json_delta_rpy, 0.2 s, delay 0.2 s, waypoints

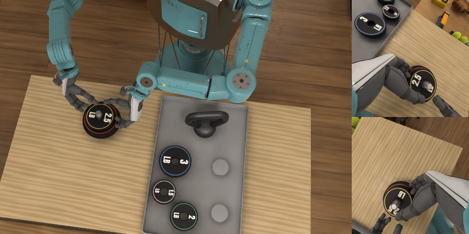R 625 -107 102, 10 80 -60, 25 -60 -76, 72, tips 15 -3 124, 21 95 126, 5 73 124. L 606 -13 98, 36 -76 -54, -35 -64 68, 70, tips 15 3 124, 20 -93 126, 6 -71 123. Base. Camera 905 389 1313, -31 -16 -94, -50 87 1

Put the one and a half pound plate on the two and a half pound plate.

{"right": {"position": {"x": -0.7, "y": -2.4, "z": 1.7}, "rotation": {"roll": 0.1, "pitch": 0.2, "yaw": -0.5}, "grip": 0.87, "thumb": {"thumb_x": -0.5, "thumb_y": 0.0, "thumb_z": -0.3}, "index": {"index_x": 0.0, "index_y": 1.4, "index_z": 0.1}, "middle": {"middle_x": -1.1, "middle_y": 22.1, "middle_z": 2.0}}, "left": {"position": {"x": 0.6, "y": 2.8, "z": 0.2}, "rotation": {"roll": -0.1, "pitch": 0.4, "yaw": -0.7}, "grip": 0.88, "thumb": {"thumb_x": 0.0, "thumb_y": -0.4, "thumb_z": 0.6}, "index": {"index_x": 1.1, "index_y": -3.9, "index_z": -0.7}, "middle": {"middle_x": -1.3, "middle_y": -25.7, "middle_z": 2.3}}, "base": {"forward": 0.0, "left": 0.6, "turn_left": 0.0}}
